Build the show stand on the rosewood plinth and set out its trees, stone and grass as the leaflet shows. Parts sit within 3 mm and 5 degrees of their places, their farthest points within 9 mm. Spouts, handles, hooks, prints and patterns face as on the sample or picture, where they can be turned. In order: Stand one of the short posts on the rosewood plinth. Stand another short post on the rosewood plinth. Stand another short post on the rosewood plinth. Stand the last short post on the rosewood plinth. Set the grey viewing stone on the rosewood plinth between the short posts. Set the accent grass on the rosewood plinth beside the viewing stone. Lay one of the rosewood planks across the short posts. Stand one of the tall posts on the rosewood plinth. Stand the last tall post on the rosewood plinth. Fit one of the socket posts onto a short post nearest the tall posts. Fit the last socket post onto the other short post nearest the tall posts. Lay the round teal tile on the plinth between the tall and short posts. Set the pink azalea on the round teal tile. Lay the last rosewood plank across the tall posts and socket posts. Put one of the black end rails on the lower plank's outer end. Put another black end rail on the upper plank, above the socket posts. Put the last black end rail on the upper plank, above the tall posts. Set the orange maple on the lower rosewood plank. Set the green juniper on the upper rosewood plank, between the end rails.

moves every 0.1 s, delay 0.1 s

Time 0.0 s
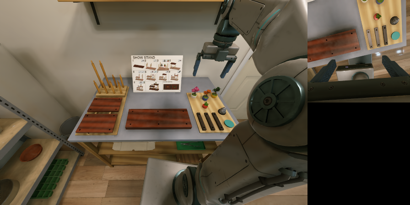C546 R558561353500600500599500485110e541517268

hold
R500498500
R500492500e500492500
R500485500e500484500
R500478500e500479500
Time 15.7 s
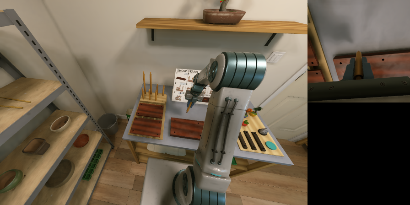C546 R565641375496600498598504478015e547531310

R541500461500518497500
R535502467501516497500
R523509479501511498500
R511514490500505499500
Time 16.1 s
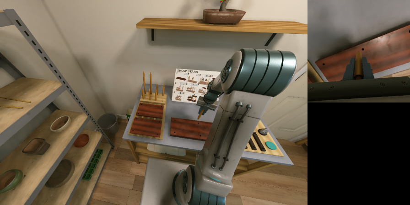C546 R581642360499600500589501454015e550527301

R503512497
hold
R500500499500500500500
R500500500
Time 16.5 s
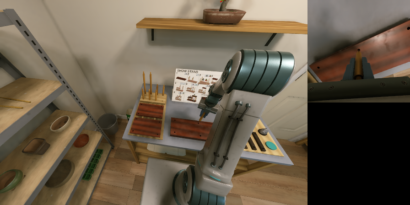C546 R583646358500600500588500452015e552527302

R500501500
R499507500
R499512499500501500500
R499514499
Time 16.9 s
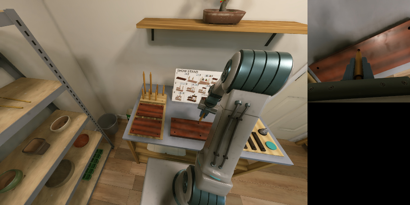C546 R582648358500600500588500452015e552528303

R500511499
R500512499
R500514500
R500516500500500500500
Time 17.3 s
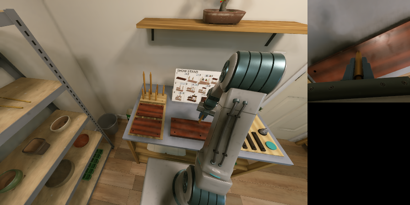C546 R582652358500600500587500451015e553530306

R500519500
R500520500
R500518500
R500514499
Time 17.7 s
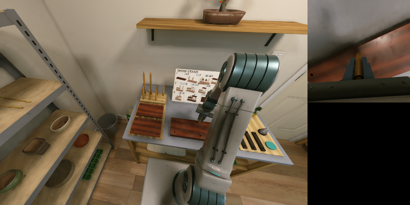C546 R583657358500600500587500452016e554531309

hold
R499511499
hold
R499510499
R499504499
R499498499499500500517
